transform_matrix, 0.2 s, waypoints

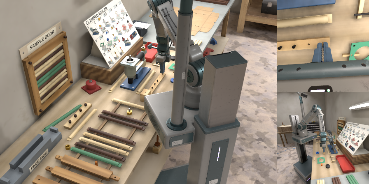R 524 -19 38, 0 0 -100, 74 -67 0, 3. Base. Camera -1114 654 1179, 77 -24 -59, -31 -95 -1
matrix: 0.675 0.738 0.001 0.524 0.738 -0.675 -0.004 -0.019 -0.002 0.003 -1.000 0.038; gripper: 0.003
base: 0.000 0.000 0.000

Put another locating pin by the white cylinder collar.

matrix: 0.674 0.739 0.001 0.524 0.739 -0.674 0.002 -0.019 0.002 -0.001 -1.000 0.066; gripper: 0.000
